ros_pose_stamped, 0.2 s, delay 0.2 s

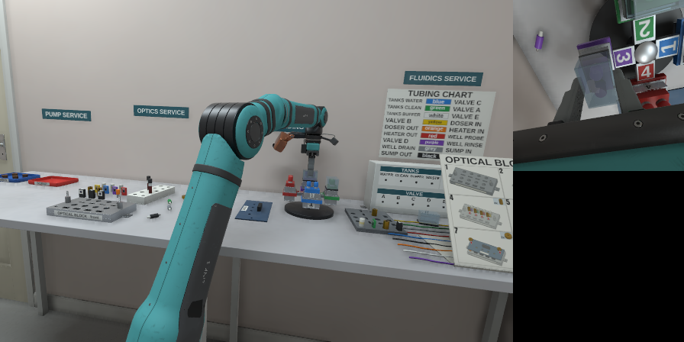R 670 -502 143, 0 0 -100, -95 30 0, 39. Base. Camera -320 -126 312, 97 -15 -17, -14 -99 5
pose: {position: {x: 0.6704, y: -0.5020, z: 0.1433}, orientation: {x: 0.593, y: -0.805, z: 0.001, w: 0.001}}
gripper: {position: 0.0390}
base: {forward: 0.0000, left: 0.0000, turn_left: 0.000}

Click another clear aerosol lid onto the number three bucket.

pose: {position: {x: 0.6702, y: -0.5016, z: 0.1342}, orientation: {x: 0.593, y: -0.805, z: 0.000, w: 0.000}}
gripper: {position: 0.0292}
base: {forward: 0.0001, left: 0.0000, turn_left: 0.000}
